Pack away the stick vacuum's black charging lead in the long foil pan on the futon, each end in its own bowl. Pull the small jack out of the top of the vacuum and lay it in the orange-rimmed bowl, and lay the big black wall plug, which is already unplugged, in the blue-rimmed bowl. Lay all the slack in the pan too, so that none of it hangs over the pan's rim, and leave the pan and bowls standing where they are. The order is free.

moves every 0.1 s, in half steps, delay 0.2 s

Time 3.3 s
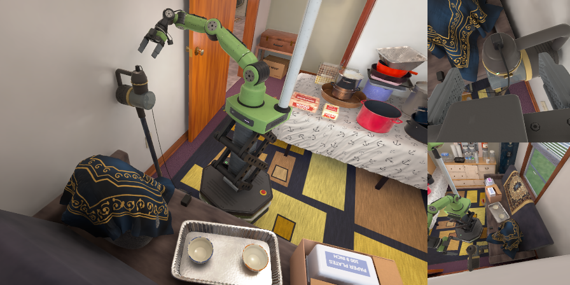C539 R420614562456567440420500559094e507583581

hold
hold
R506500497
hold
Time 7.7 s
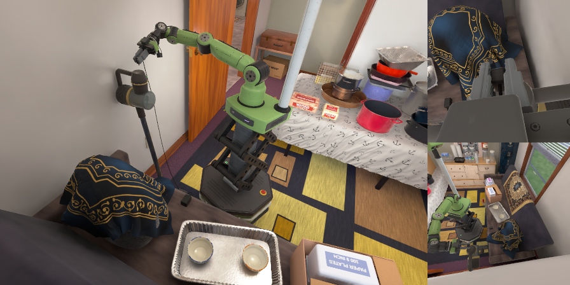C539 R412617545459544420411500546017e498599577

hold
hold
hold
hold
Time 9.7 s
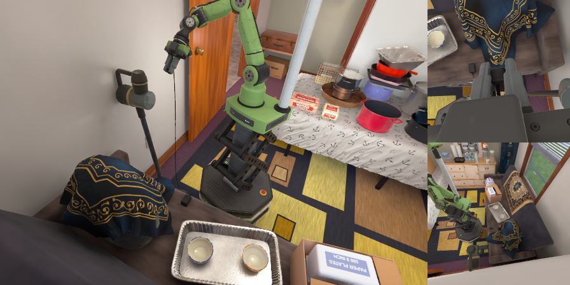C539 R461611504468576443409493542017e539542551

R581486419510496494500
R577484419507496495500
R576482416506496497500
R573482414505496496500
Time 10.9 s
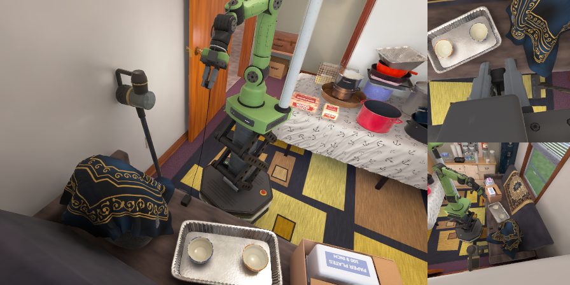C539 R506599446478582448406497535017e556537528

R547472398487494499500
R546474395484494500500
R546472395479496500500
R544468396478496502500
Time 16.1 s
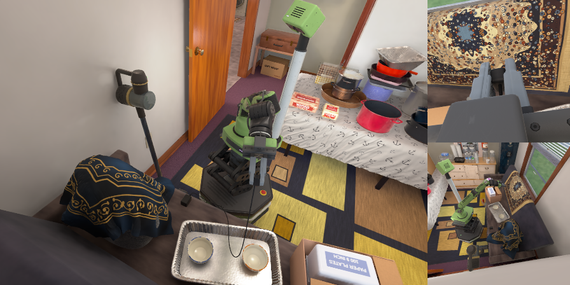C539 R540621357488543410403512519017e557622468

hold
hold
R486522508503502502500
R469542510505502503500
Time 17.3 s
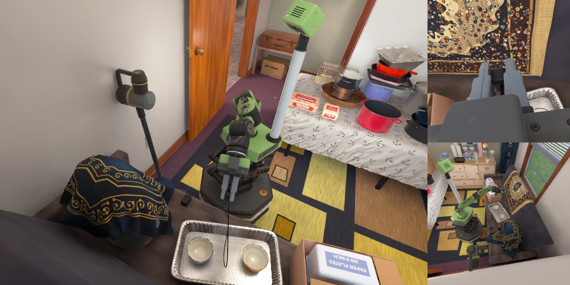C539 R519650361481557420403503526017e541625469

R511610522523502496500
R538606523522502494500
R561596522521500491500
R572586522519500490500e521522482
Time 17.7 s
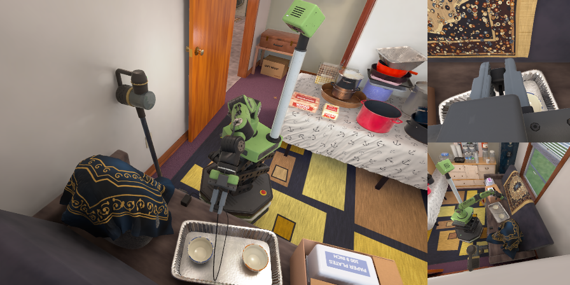C539 R517672364480569430404500528017e539630467

R584576521519498490500e529522482
R591570521517498489500e534520480
R594564520516498488500
R597562519515498490500
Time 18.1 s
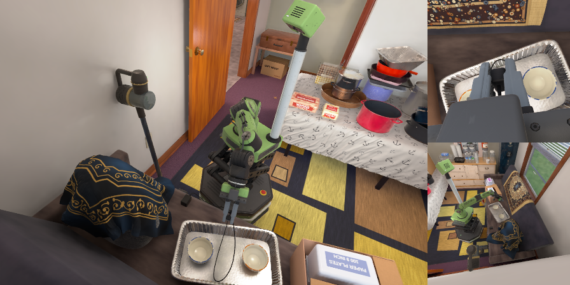C539 R535691368486580441404503527017e544634463

R595560518515498490500
R594562520513498489500
R588566519511498488500
R586570518511496488500
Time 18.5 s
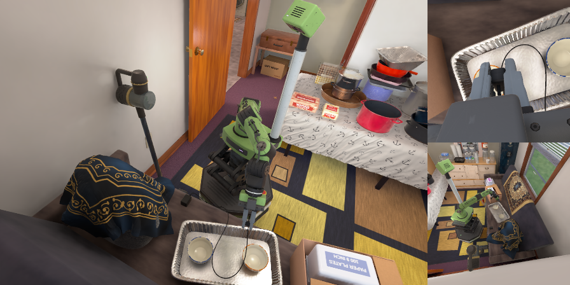C539 R555704371493586450404508527017e552639459

R579574519510496490500
R570578518509498491500
R555588517507500492500
R537594516503500495500
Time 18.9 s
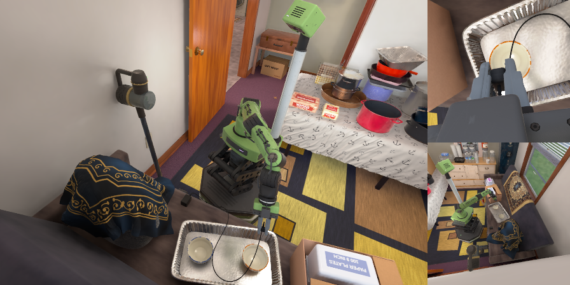C539 R570717374500590456404513526017e558647456

R510598515499500497500
R489596512494500499500e470558492
R476594510493500501500e461558497
R475588509493500501500e469552499
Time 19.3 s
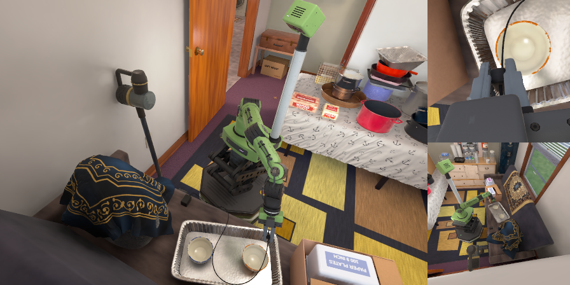C539 R575737377503590458405515526017e557658454

R480566507
R485548506496500500500
R494522503
hold
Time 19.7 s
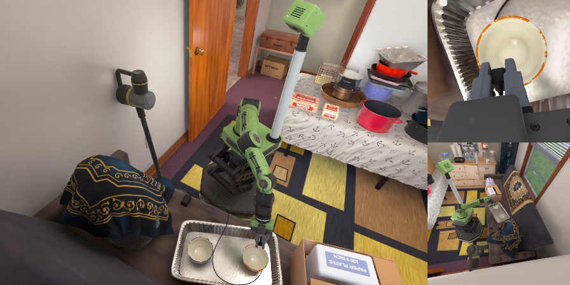C539 R571753378502589454405516526017e552667454

hold
hold
hold
R498498503
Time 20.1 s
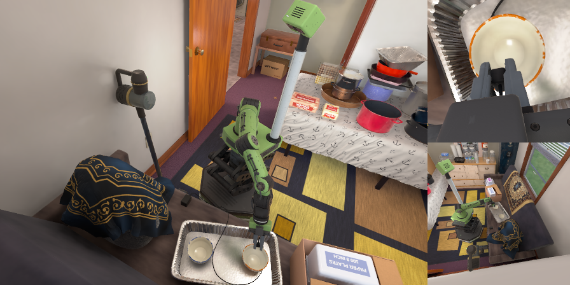C539 R570755378502588453405516525017e551668454

R495498504
hold
hold
hold
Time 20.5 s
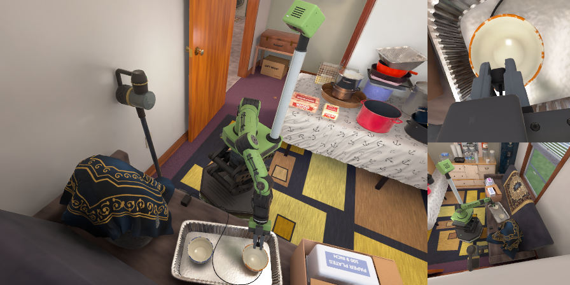C539 R570755378502588453405516525017e551667454

R498520495
R497538489500502500500
R496552486
R497552485499502502500
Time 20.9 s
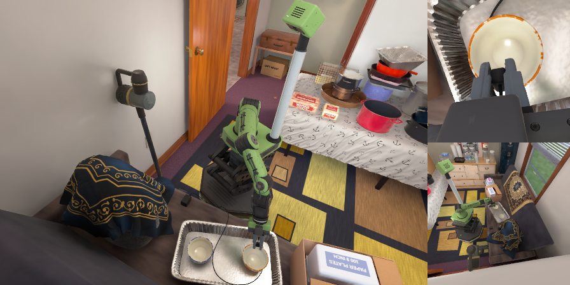C539 R570757378502588453405516525017e553671454

R496548486
R499542490
R498538495
R499536497
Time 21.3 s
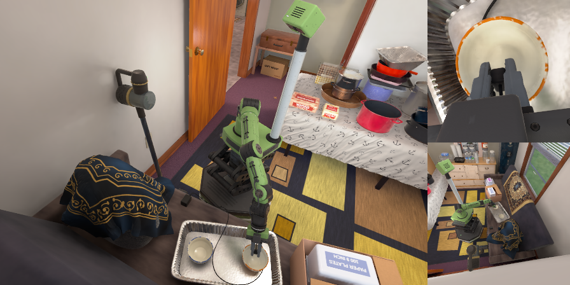C539 R569769374501588453405515527017e560683455

R498532499500502500500
R501526498
R503514499498500499500
hold
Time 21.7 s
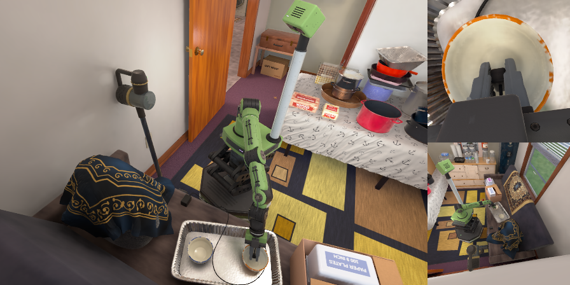C539 R568775374501589454405516527017e568694458

hold
hold
R500502500500500500513
hold
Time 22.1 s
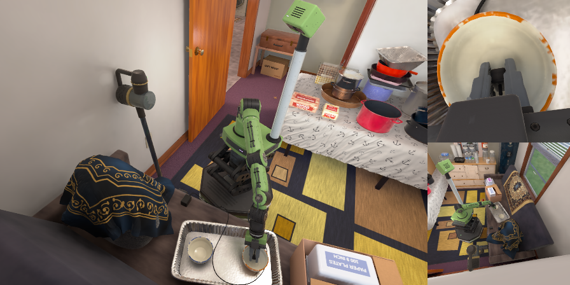C539 R569776374502588453405516527017e568695458

hold
hold
hold
hold
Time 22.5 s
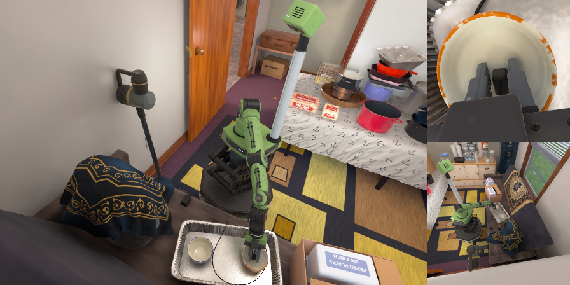C539 R569776373502588453405516527030e569696458

hold
hold
R497480505
R498456508
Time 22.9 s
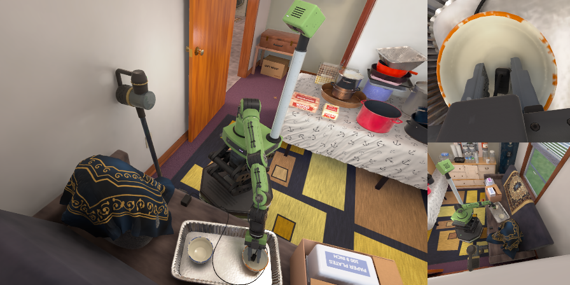C539 R569776373502588453405516527030e569696458

R501428507
R501422514
R494418519e447402493
R484422528502500501500
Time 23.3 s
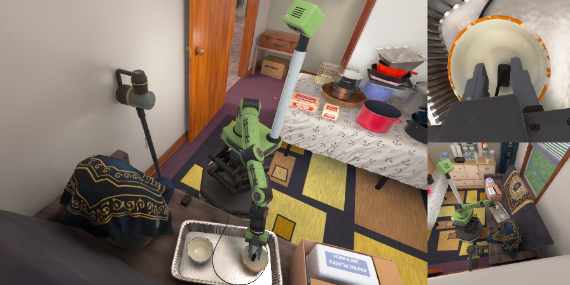C539 R569764375502588453405516527030e556679454

R463440546503502502500
R443458562505504503500
R424478575505506503500
R420490579505506503500
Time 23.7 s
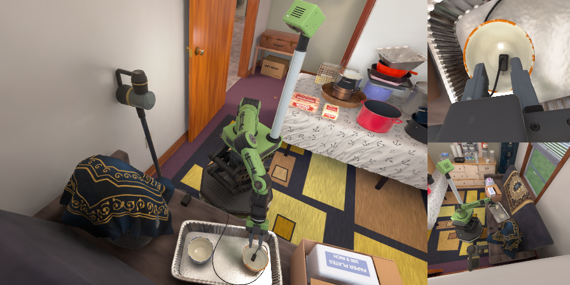C539 R564751382500589453405515528030e542661456

R418496582505506503500e417464539
R418496582507506504500e421468543
R418496582507506504500
R420498582505506503500
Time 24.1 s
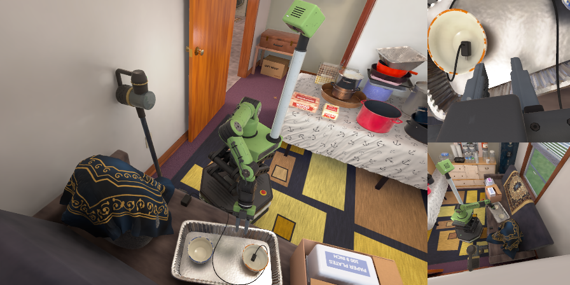C539 R545748400495590457406511533030e525653464

R419498581505506503500
R419500581505504503500
R419502581505504503500
R419504581504506505500e444482560
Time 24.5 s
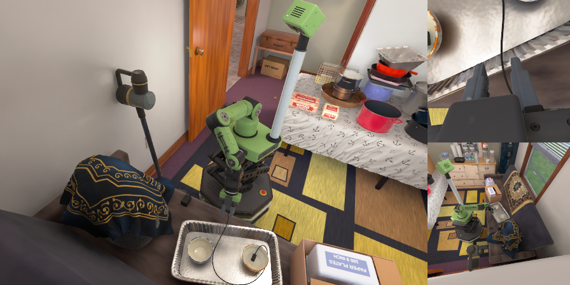C539 R529747417492591460407508536030e512647475

R420508579504506505500
R420512579505504503500
R420518579505504503500
R421526580503504502500
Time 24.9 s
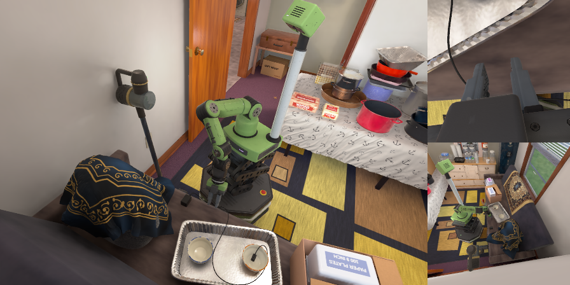C539 R514748431488592463408504539030e501645487

R423534576503504502500e455516569
R425542573e457524570
R430544569503502504500e463530562
R437542564503502504500
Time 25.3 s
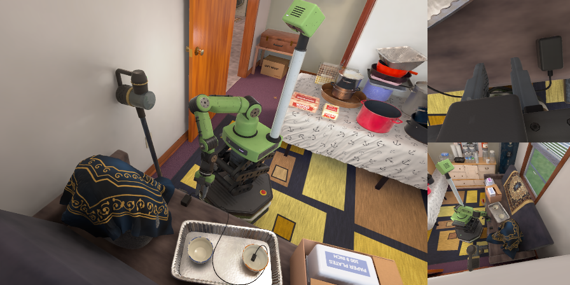C539 R496755449486593466409502542030e492648501

R452532549502502501500
R465522533
R484512516500502500500
hold
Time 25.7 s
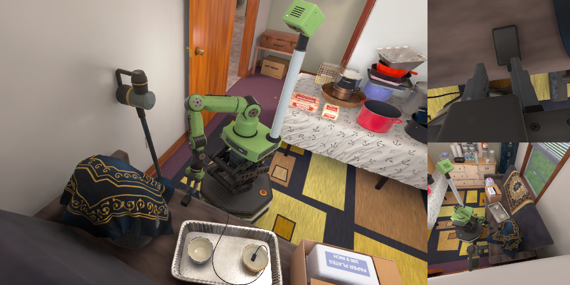C539 R486762459485593468410500543030e487653511

hold
hold
hold
hold
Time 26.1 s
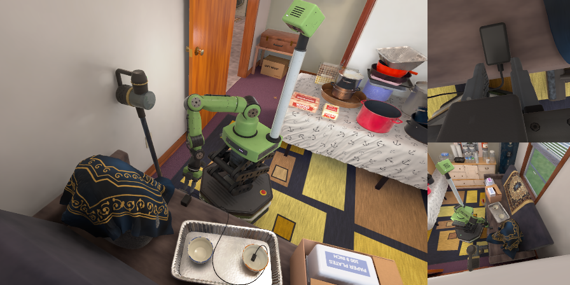C539 R485762460484593468410500544030e487654511

hold
R503502499
hold
hold
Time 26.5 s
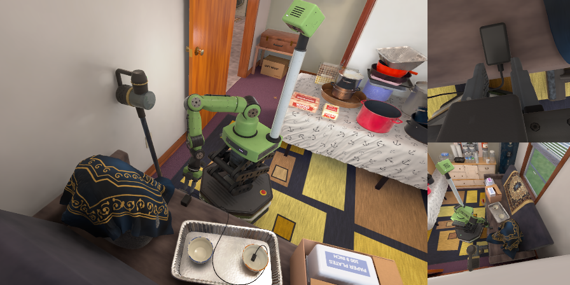C539 R485762460484593468410500544030e487654511

hold
R497512494500500500538
R493520487
R493526484
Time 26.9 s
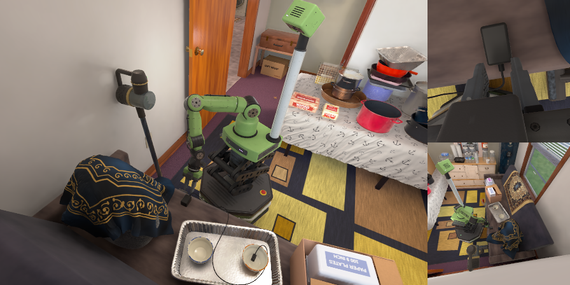C539 R485762460484593468410500544030e487654511

R493528484
R493530484
R494532485
R493534487
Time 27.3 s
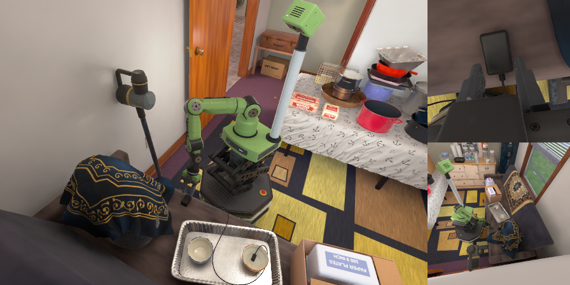C539 R484768456484593468410500544053e487660508

R495536488
R495534488
R496530491
R497520496
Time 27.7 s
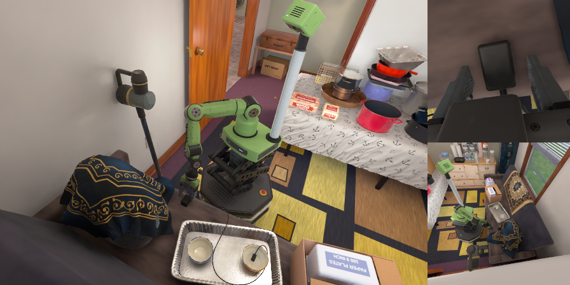C539 R482775453484593468410500544068e488667505

hold
hold
hold
R500500500500500500460
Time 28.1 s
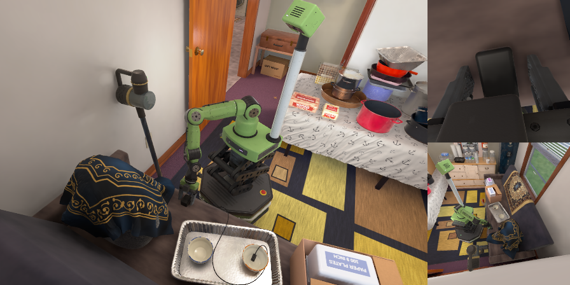C539 R482778452484593468410500544068e488669504

R500500500500500500460
R500500500500500500460e495498509
Re496498507
R501502503500500500460
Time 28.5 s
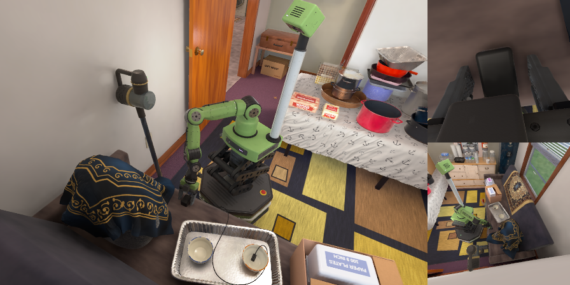C539 R482778452484593468410500544065e488669504

R499502502499500502460
R500502500499500502490
R500502500500500500490
R500502500500500500490
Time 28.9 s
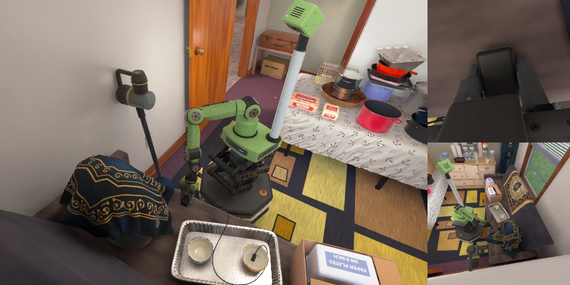C539 R482778452484593468410499544043e488669505

hold
hold
hold
hold
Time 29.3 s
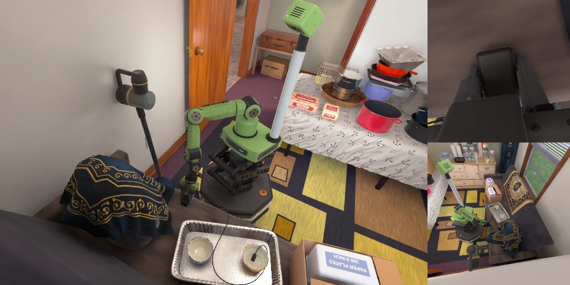C539 R482778452484593468410499544043e488669505

R502484501
R502464501
R500446500498500499500
R499442502
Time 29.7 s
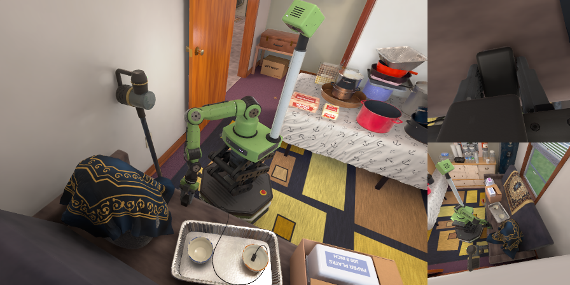C539 R482775452484593468410499544043e488666505

R499450502
R502462501
R500480500
R500494500
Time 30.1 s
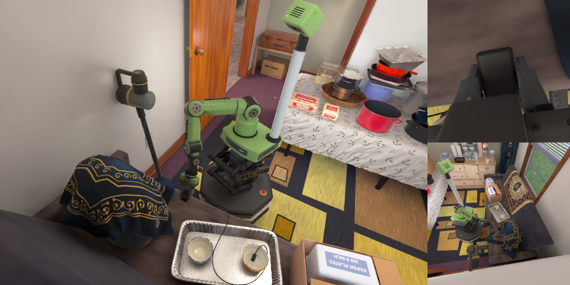C539 R482764452484593467410500544043e488656506

hold
hold
R506482494
R510458485
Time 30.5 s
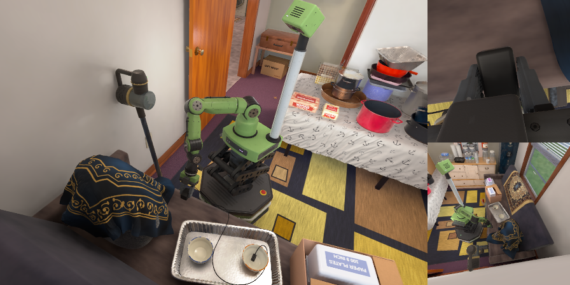C539 R482763452484593467410500544043e488656506

R516430475501502498500e517440489
R520414468501504498500e525428489
R520404463502504501500e534420484
R522402464502504501500
